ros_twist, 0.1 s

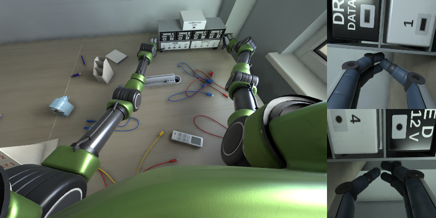R 846 -651 832, 100 1 1, -1 7 100, 0, tips 0 -10 145, 12 7 147, -12 5 147. L 914 -130 830, 93 -35 0, 0 0 -100, 0, tips 0 6 144, 12 -3 147, -12 -3 146. Base. Head -12 62. Camera 93 -15 1306, 46 -10 -88, -21 -98 0

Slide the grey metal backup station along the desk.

right_twist: {linear: {x: 0.017, y: -0.005, z: -0.016}, angular: {x: 0.00, y: 0.00, z: 0.00}}
right_gripper: {position: 0.000}
right_thumb: {thumb_x: 0.000, thumb_y: 0.086, thumb_z: -0.044}
right_index: {index_x: 0.000, index_y: -0.072, index_z: -0.033}
right_middle: {middle_x: 0.000, middle_y: -0.067, middle_z: -0.036}
left_twist: {linear: {x: 0.017, y: -0.003, z: -0.016}, angular: {x: 0.00, y: 0.03, z: 0.00}}
left_gripper: {position: 0.000}
left_thumb: {thumb_x: 0.000, thumb_y: 0.000, thumb_z: 0.000}
left_index: {index_x: 0.000, index_y: 0.000, index_z: 0.000}
left_middle: {middle_x: 0.000, middle_y: 0.000, middle_z: 0.000}
cmd_vel: {linear: {x: 0.067, y: -0.008}, angular: {z: 0.00}}
head: {pan: 0.00, tilt: 0.00}
